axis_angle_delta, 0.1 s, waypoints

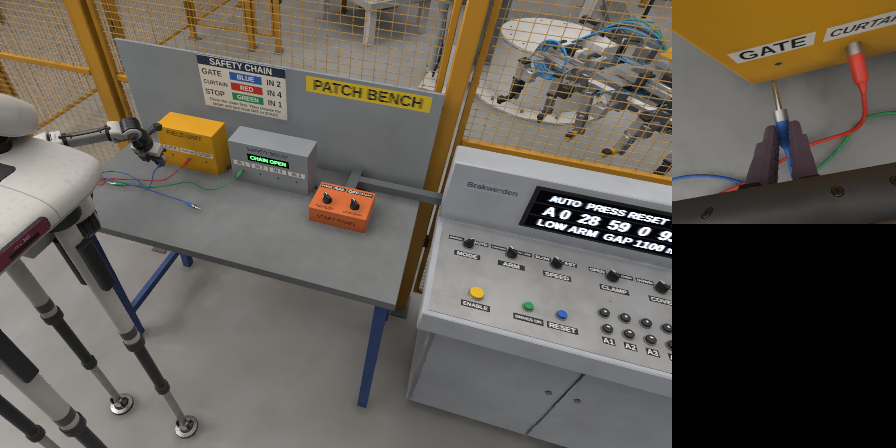R 737 91 970, 40 1 -92, 1 -100 -1, 12. Base. Camera -384 -934 1994, 69 18 -70, 29 -96 4

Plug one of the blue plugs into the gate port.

position: 1.7 -0.9 0.1; gripper: 0.0
base: 0.0 0.0 0.0
